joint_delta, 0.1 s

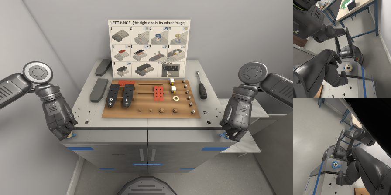R joints 76 65 -69 107 114 -112 -114, 334 -320 28, 2 -1 -100, -95 32 -2, 24, tips 15 19 107, 17 72 108, 6 45 64, -10 43 56, -22 42 51. L joints 72 66 -64 107 115 -109 -105, 333 313 30, 1 4 -100, 88 47 2, 16, tips 17 -25 106, 17 -68 107, 6 -44 73, -10 -40 66, -21 -39 59. Torso joints 221. Base. Head 0 43. Camera 129 0 464, 65 0 -76, 0 -100 0

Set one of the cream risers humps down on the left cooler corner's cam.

R559433463437534521565497t501503500i500500499m500500505r500498504l500499504 L519469508453518526579499t500501500i500500501m500500501r500500501l500500501 B500500500
